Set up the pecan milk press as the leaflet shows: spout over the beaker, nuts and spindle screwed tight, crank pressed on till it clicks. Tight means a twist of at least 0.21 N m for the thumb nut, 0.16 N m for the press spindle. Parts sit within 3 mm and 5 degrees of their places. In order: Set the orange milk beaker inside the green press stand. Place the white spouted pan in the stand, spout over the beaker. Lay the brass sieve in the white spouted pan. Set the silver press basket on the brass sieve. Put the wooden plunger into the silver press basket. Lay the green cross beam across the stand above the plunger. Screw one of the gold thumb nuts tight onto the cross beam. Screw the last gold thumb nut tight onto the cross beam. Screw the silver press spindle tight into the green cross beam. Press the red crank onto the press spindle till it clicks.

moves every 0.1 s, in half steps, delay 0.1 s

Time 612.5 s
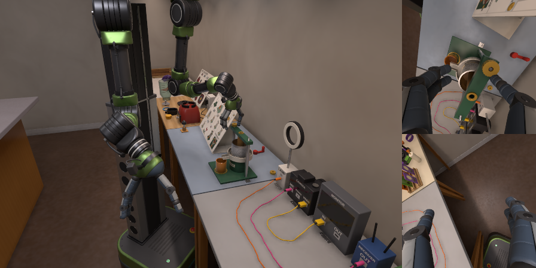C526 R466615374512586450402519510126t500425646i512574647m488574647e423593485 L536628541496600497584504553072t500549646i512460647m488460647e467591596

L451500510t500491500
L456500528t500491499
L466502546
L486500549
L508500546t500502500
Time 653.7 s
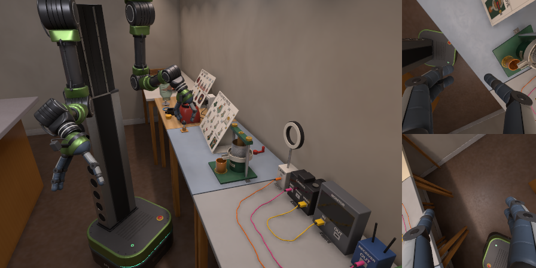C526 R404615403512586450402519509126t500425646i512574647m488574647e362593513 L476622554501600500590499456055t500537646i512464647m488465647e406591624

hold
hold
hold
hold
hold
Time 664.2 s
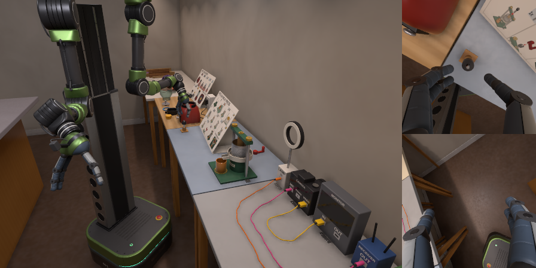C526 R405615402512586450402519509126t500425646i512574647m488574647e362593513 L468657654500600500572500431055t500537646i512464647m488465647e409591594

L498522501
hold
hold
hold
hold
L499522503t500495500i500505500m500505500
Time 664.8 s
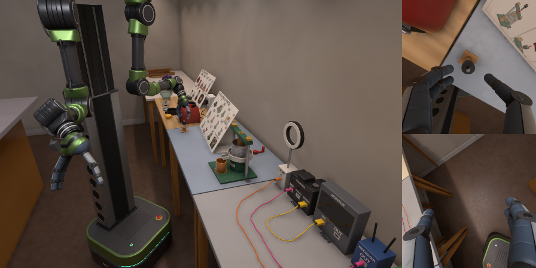C526 R405615402512586450402519509126t500425646i512574647m488574647e362593513 L468660654500600500572500431055t500537646i512464647m488465647e409591595

L499544506
L499556506t500495500i500505500m500505500
L498554504t500495500i500505500m500505500
L498540501t500495500i500505500m500505500
L498526501t500495500i500505500m500505500
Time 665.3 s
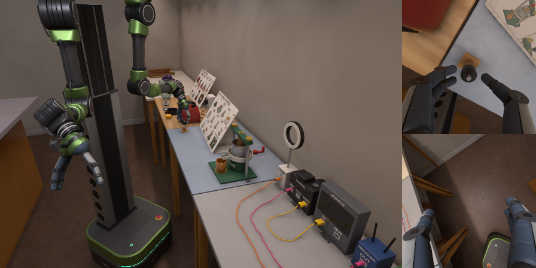C526 R405615403512586450402519509126t500425646i512574647m488574647e362593513 L468669654500600500572500431039t500529646i512472647m488472647e410591596

Lt500495500i500505500m500505500
Lt500495500i500505500m500505500
L498500501t500495500i500505500m500505500
Lt500495500i500505500m500505500
Lt500495500i500505500m500505500
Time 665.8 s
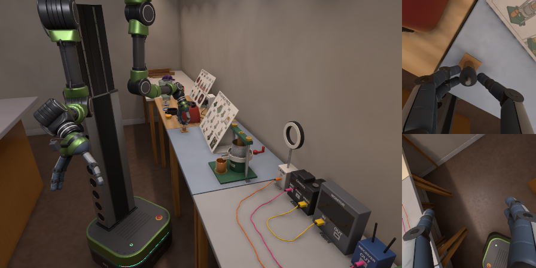C526 R405615402512586450402519509126t500425646i512574647m488574647e362593513 L468670654500600500572500431026t500522646i512479647m488479647e410591597

Lt500500499i500506500m500501500
Lt500495499i500503499m500504499
Lt500487495i500508497m500510497
L498492501t500482494i500511496m500513496
L498480501t500484494i500511496
L498462501i500512496
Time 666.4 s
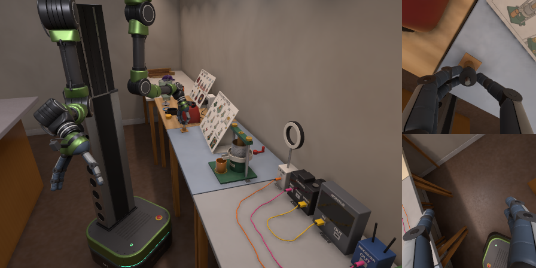C526 R405615402512586450402519509126t500425646i512574647m488574647e362593513 L468669654500600500572500431023t500520645i512480647m488479647e410591596

L500446500
L509436482498500501500
L527434447495500503500t500484494i500513495m500514495
L544438416493500507500t500482493i500515494m500516494
L556440395488502511500t500480492i500516494m500518494
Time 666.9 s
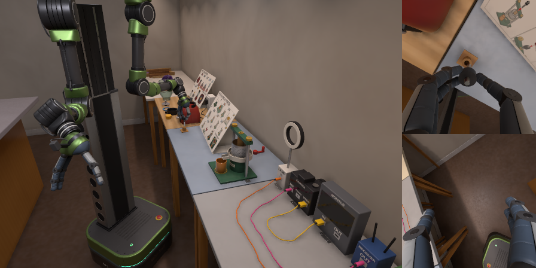C526 R405615403512586450402519509126t500425646i512574647m488574647e362593513 L470659650499600499572500431023t500520645i512481647m488479647e406590594

L561442387483500517500t500479491m500518493
L562440386476500522500i500516494
L565440387473500524500
L565442387469500526500
L565442387469502526500
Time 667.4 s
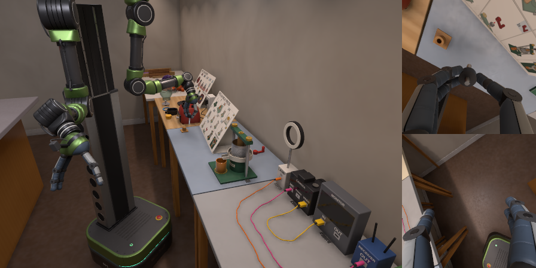C526 R405615402512586450402519509126t500425646i512574647m488574647e362593513 L482647627486598486572501431022t500520645i512481646m488480647e406591602

L566442384471504528500
L566442384472508527500
L568442384476512522500
L568442384483514517500
L570442386488518511500
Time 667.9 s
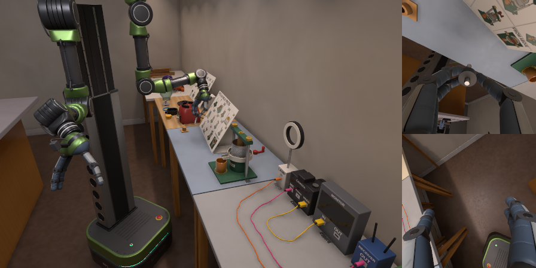C526 R405615402512586450402519509126t500425646i512574647m488574647e362593513 L496635603468590471568501427022t500520645i512481646m488480647e421593610

L570444383493520505500
L571446385501522497500
L573446384505524489500
L574446385509524482500
L576448384513524474500
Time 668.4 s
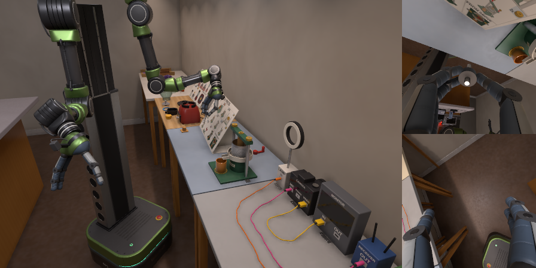C526 R405615402512586450402519509126t500425646i512574647m488574647e362593513 L512623577463590477555501416022t500520645i512481646m488480647e438591609

L576450384517524469500
L577452386517524464500
L579452386515524463500
L582456390514524464500
L582456390512522465500
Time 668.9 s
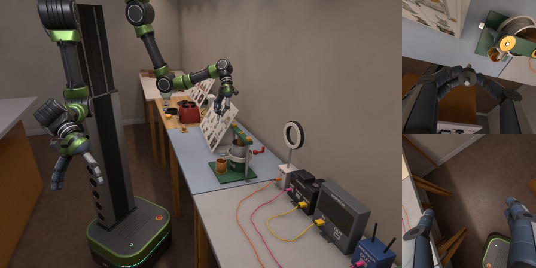C526 R405615402512586450402519509126t500425646i512574647m488574647e362593513 L529614554483598493540500408022t500520645i512481646m488480647e453585599

L581460393510520469500
L581462395507518475500
L573474408505514482500
L560490425502510489500
L541508450
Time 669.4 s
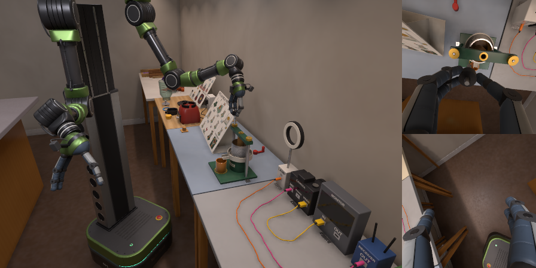C526 R405615402512586450402519509126t500425646i512574647m488574647e362593513 L544609535498600500529500404022t500520645i512481646m488480647e466576587

L521522474t500480492i500517493
L509526492
L502522499
L498514501
hold
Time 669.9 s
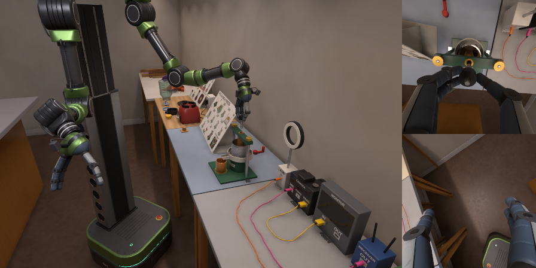C526 R405615402512586450402519509126t500425646i512574647m488574647e362593513 L548613530499600500528500404022t500520645i512481646m488480647e468575585

hold
hold
hold
L497506502502500499500
L497514502
L497520502
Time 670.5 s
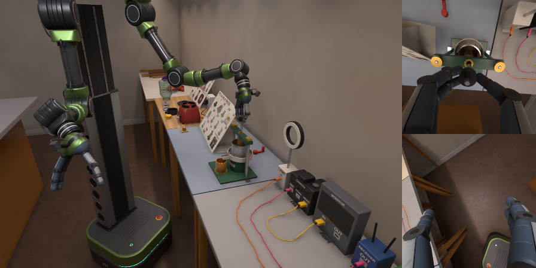C526 R405615402512586450402519509126t500425646i512574647m488574647e362593513 L548614530500600500528500404022t500520645i512481646m488480647e467575585

L497520502
L498518501
L498516501
L498514501
L498512501499508498500
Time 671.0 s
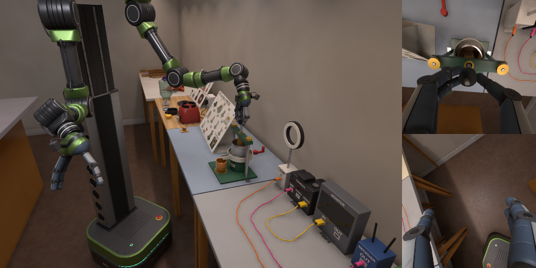C526 R405615402512586450402519509126t500425646i512574647m488574647e362593513 L548618530500600501528501404022t500520645i512481646m488480647e467575586

L499508503499544498500
L498504504500588500500
L498502504500622500500
L498502504501638502500
L498502504499644503500
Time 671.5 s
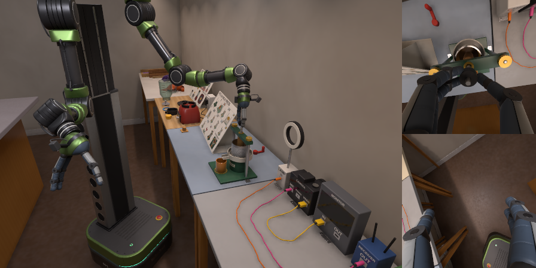C526 R405615402512586450402519509126t500425646i512574647m488574647e362593513 L548619530501600501481501402022t500520645i512482646m488481646e475569583

L498502504499638503500
L498502504498602504500
hold
hold
L499500506500508500500
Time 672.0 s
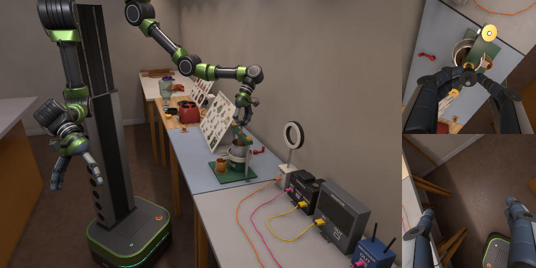C526 R405615402512586450402519509126t500425646i512574647m488574647e362593513 L548619530500600500420500439022t500521645i512482646m488481646e484558578

hold
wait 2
Lt500489497i500508498m500509498
Lt500501500i500501500m500501500
Lt500501500i500499500m500499500
L498502504t500502500i500497500m500497500
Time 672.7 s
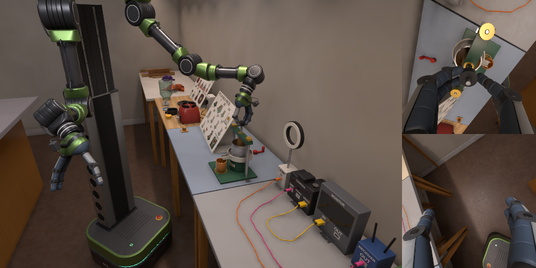C526 R405615402512586450402519509126t500425646i512574647m488574647e362593513 L548619530500600500419501441025t500523646i512481646m488480646e484558578

Lt500502500i500496500m500496500
Lt500507500i500491500m500492500
Lt500507499
Lt500505500
Lt500501500
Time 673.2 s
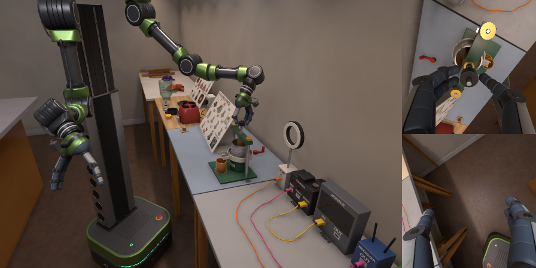C526 R405615402512586450402519509126t500425646i512574647m488574647e362593513 L548620530500600500419500441040t500530645i512473646m488473646e484558578

L498498501m500499500
L498496501
L498492501
L498490501500478500500
L499492503500438500500
L498496504500402500500
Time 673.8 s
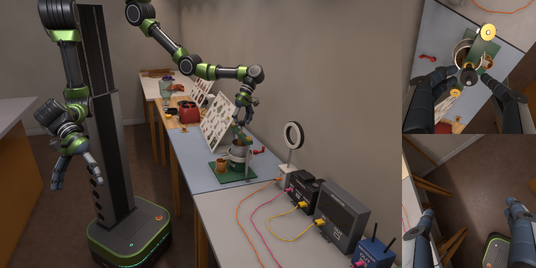C526 R405615402512586450402519509126t500425646i512574647m488574647e362593513 L548619530500600501426501432042t500530646i512471646m488471646e483560579

L497496502499380498500
L496496501499372498500
L496496501497368499500
L496498501497368499500
L496498501497368499500
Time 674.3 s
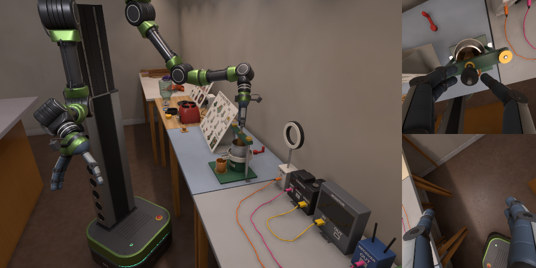C526 R405615402512586450402519509126t500425646i512574647m488574647e362593513 L548619530500600501505501400042t500530646i512471646m488471646e470573585

L497498499496392498500
L499498498498430497500
hold
hold
L497500502500498500500
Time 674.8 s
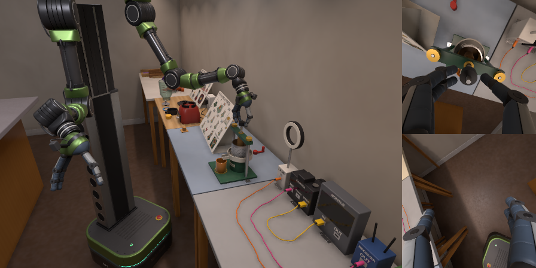C526 R405615402512586450402519509126t500425646i512574647m488574647e362593513 L548618530501600500552500415042t500530646i512471646m488471646e464577586

hold
L497498502t500504500i500495500m500495500
L498498504t500511500i500488500m500488500
L496498508t500511500
L492498513m500493500
L488500521
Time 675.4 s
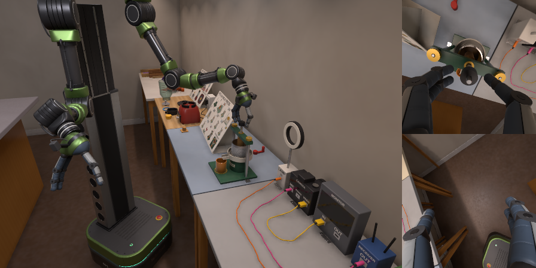C526 R405615402512586450402519509126t500425646i512574647m488574647e362593513 L548619531500600500552500414061t500540646i512461646m488461647e463578586

L485500525
L481500525
L471498518
L462500512
L456500514
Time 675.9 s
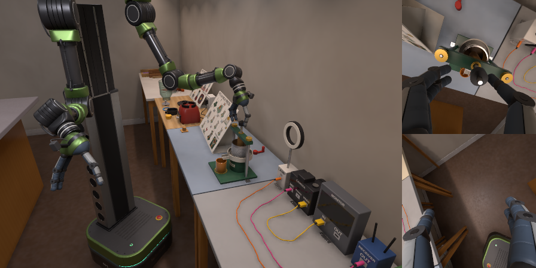C526 R405615402512586450402519509126t500425646i512574647m488574647e362593513 L544619534501600500552500414068t500545646i512460646m488460647e459581589

L455502524t500496500
L463500538t500493500
L475500549
L497500556t500491500
L518500551t500492499
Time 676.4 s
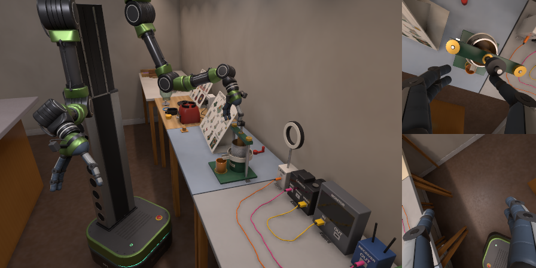C526 R405615402512586451402519509126t500425646i512574647m488574647e362593513 L537619539500600500551500414066t500543646i512460646m488460647e453585593

L536502538
L544502521t500501500
L543500499t500503500
L539498483t500504501
L528498466t500505501
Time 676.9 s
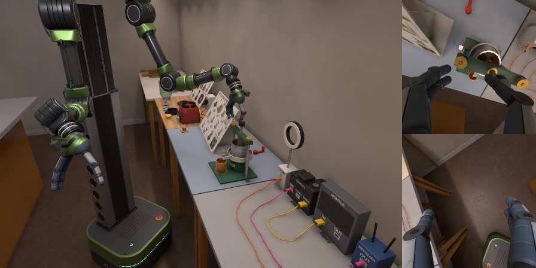C526 R406615403512586450402519509126t500425646i512574647m488574647e362593513 L545619544500600500552500414060t500536645i512460646m488460647e458582593

L517498454t500507501
L499500450t500508500
L480500450t500508500
L461500461t500506500
R494500499 L449498479
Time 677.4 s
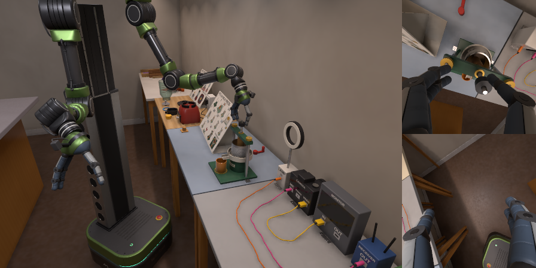C526 R406615402512586450402519509126t500425646i512574647m488574647e362593513 L546619536500600500552500415069t500546645i512460646m488460647e460580589

L448498502t500499500
L453500520t500497500
L467500537t500496500
L481502547t500494500
L499502552t500493500
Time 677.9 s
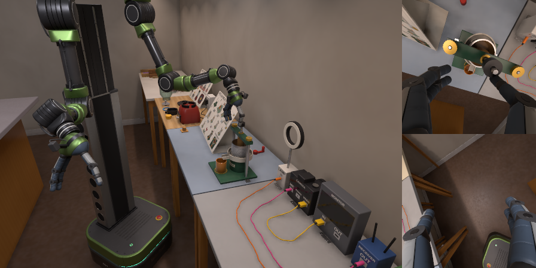C526 R405615402512586451402519509126t500425646i512574647m488574647e362593513 L537619537501600500551500414071t500547645i512460646m488460647e453584592

L518502551t500492500
L536500541t500495500
L546500524
L547500501
L544500482t500502500
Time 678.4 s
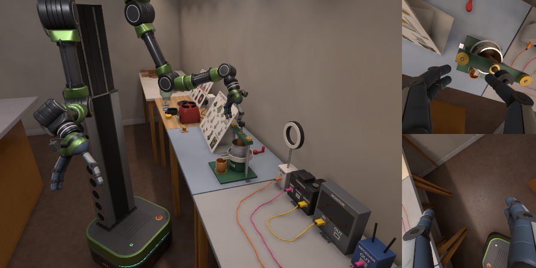C526 R406615403512586450402519509126t500425646i512574647m488574647e362593513 L543620545500600500552500414060t500537645i512460646m488460647e456583594

L530500467t500503500
L517498454t500505500
L497498451t500507500
L483498451t500508500
L476500465t500506500
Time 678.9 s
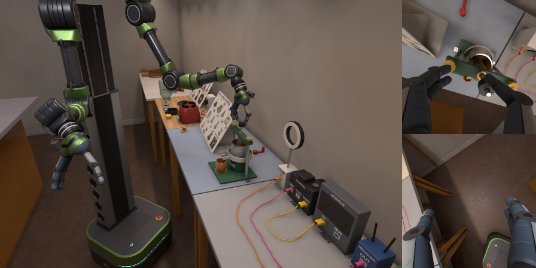C526 R406615403512586450402519509126t500425646i512574647m488574647e362593513 L548620539501600500553500415064t500541645i512460646m488460647e461580589

L479498480
hold
Lt500499500
Lt500498501
Lt500497501
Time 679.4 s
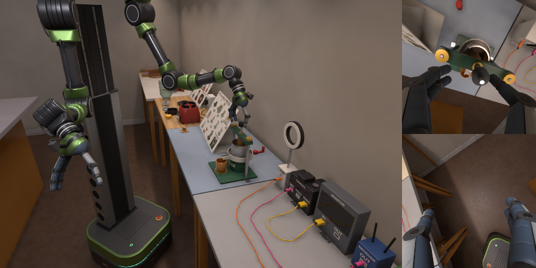C526 R405615402512586450402519509126t500425646i512574647m488574647e362593513 L545620535500600500552500414068t500545645i512460646m488460647e460580589

hold
Lt500496500
L490498502t500496500
L474498501
L460500506t500495499
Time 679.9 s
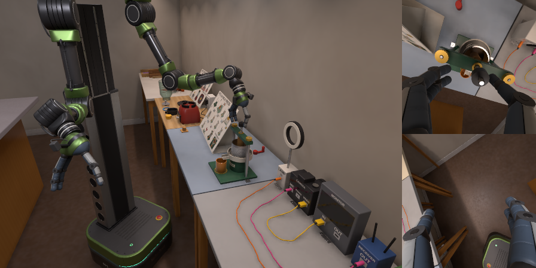C526 R405615402512586450402519509126t500425646i512574647m488574647e362593513 L545620535501600500552500414067t500544646i512460646m488460647e459581589

L453500516
L458500531t500492499
L469500546
L488500552t500490500
L509500555t500491500
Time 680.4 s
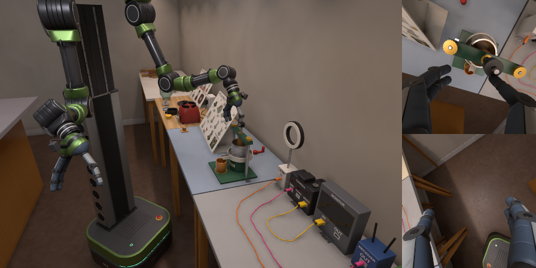C526 R405615402512586451402519509126t500425646i512574647m488574647e362593513 L537620538501600500551500414065t500542645i512460646m488460647e453584593

L526500545
L538500530t500501500
L543500509t500504500
L542500490t500505500
L533498474t500504500
